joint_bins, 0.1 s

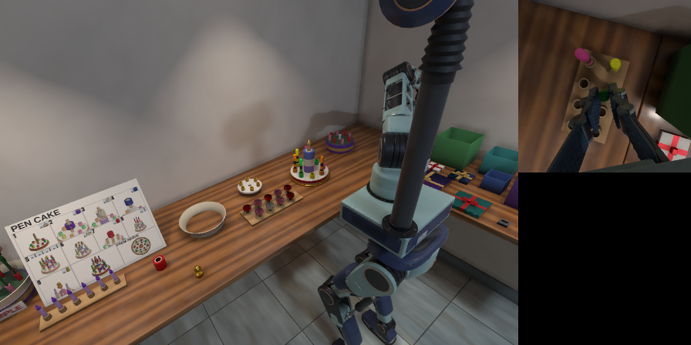R joints 52 64 -36 60 45 50 -31, 302 -686 125, 14 -28 -95, -87 -49 2, 15. Torso joints 376. Base. Camera -317 709 773, 73 -44 -53, -57 -82 -11

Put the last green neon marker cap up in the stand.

122 119 128 140 127 125 124 12 128 128 128 128
